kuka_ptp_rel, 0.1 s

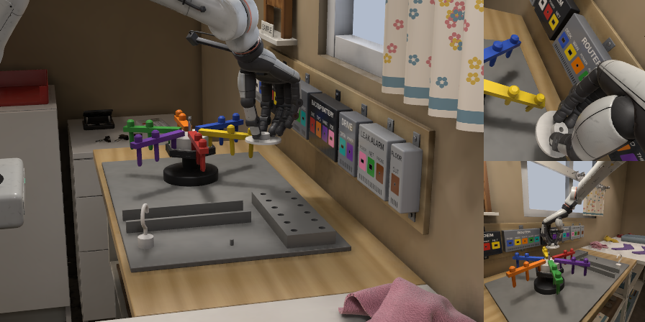R joints 20 26 85 22 64 -98, 704 -102 157, 1 0 -100, 77 64 0, 17, tips 21 46 176, 30 82 179, 5 85 178, -17 78 173, -39 80 155. Torso joints 443. Base. Camera 243 -1760 583, 23 93 -28, 97 -24 0

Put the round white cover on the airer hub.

PTP_REL {A1 -0.57, A2 -2.42, A3 1.80, A4 -0.39, A5 0.16, A6 0.91}
GRIP(2.4)
